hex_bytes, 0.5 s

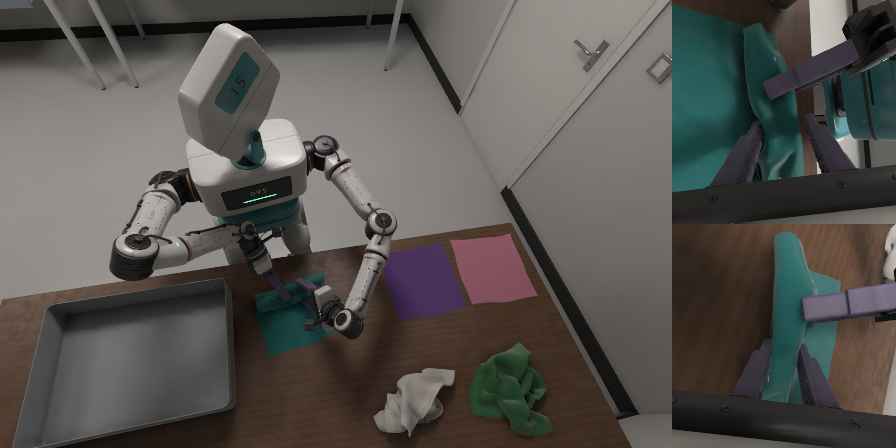R -100 1055 358, 47 76 -46, 28 -62 -73, 34. L -43 1036 363, -51 64 57, -24 -75 62, 58. Base. Camera 1888, 5 86 51, 100 -6 0

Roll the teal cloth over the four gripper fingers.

7E181984BBAC7FB8F9CE881D8187A4B7F7EF8F57F7800800800
